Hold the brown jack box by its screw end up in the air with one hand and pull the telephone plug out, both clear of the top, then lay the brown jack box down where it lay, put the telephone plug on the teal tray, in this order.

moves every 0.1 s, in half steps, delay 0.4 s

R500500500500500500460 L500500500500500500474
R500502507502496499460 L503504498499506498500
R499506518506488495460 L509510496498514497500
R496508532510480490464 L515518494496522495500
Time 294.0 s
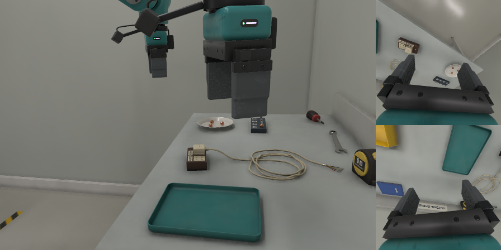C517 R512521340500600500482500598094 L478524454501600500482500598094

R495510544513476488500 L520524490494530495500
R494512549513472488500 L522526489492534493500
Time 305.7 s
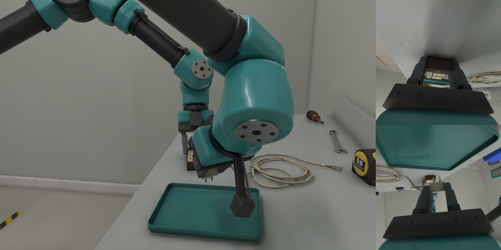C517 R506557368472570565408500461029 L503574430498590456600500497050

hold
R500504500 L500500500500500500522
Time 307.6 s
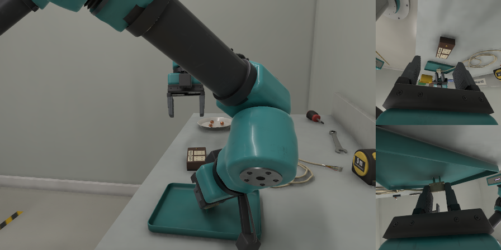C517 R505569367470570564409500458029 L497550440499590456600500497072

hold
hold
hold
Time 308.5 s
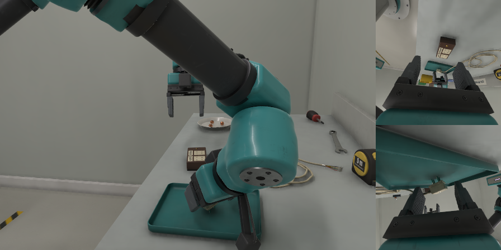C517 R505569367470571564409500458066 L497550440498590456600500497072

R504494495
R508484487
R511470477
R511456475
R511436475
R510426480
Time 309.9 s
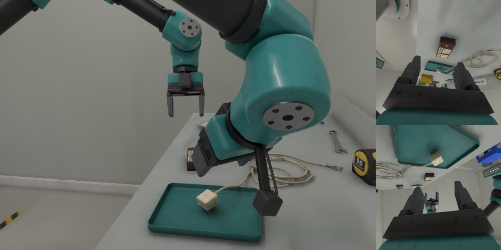C517 R509548360470571564409500458066 L497550440498590456600500497072

hold
hold
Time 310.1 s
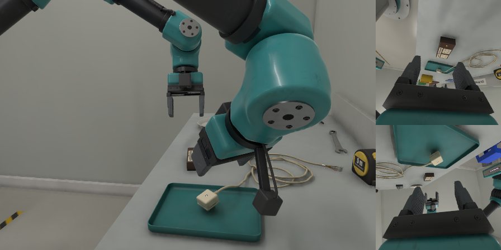C517 R509548360470571564409500458066 L497550440498590456600500497072

hold
hold
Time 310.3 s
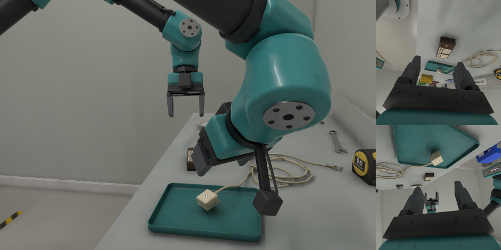C517 R509548360470571564409500458066 L497550440498590456600500497072

hold
hold
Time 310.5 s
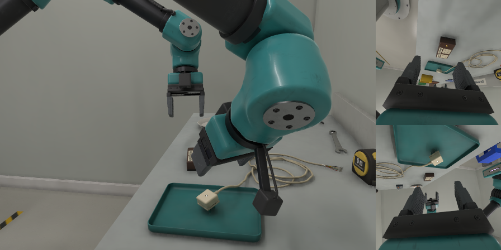C517 R509548360470571564409500458066 L497550440498590456600500497072

hold
hold
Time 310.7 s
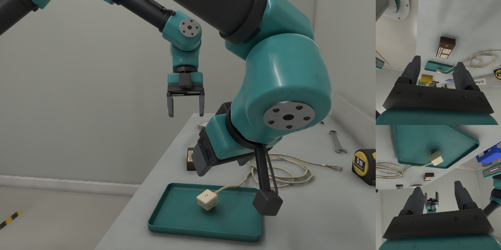C517 R509548360470571564409500458066 L497550440498590456600500497072

done
